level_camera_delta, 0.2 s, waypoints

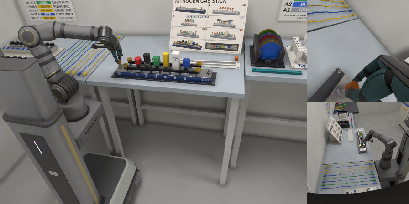R -238 583 1119, 0 100 0, 27 0 96, 6, tips 13 25 105, 13 51 106, 6 38 53. Base. Camera 1509, -6 62 79, 100 9 0

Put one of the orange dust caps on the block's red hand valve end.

R500506501500500500494t500510497i501489497m500500500 B500500500
